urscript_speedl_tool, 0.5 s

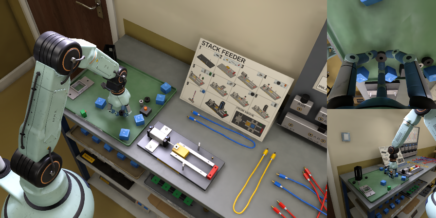R -191 1166 864, 0 100 0, 94 0 35, 22, tips 0 -19 146, 16 10 146, -15 9 146. Base. Camera 2104, 0 80 60, 100 1 0

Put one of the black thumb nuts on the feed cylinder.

speedl(in_tool([-0.110, 0.111, -0.109, 0.00, 0.00, -1.24]), a=5)
rq_move(243)
set_thumb([0.000, 0.002, 0.000])
set_index([-0.002, 0.000, 0.000])
set_middle([0.000, -0.002, 0.000])
set_base([0.000, 0.000, 0.000])
